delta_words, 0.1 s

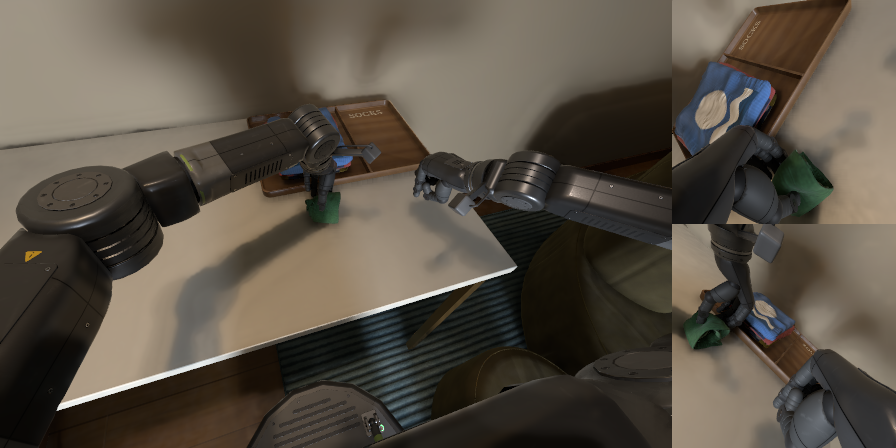R 203 447 428, -14 96 23, -51 -27 81, 0, tips 21 44 81, 18 48 125, 6 44 74, -10 40 66, -22 39 60. L -2 502 447, -4 97 -25, -13 -25 -96, 27, tips 15 -26 124, 21 -67 125, 4 -67 125, -13 -67 121, -27 -69 109. Base. Head -17 49. Camera 1325, 4 80 60, 100 -5 0

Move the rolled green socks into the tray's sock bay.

R right 0 tipaway 0t500501501i500501500m500500500r500500500l500501500 L right 1 down 1 away 4 tipaway 6 tipright 1 close 1t500499500i500500500m500500500r500500500l500500500 B500500500
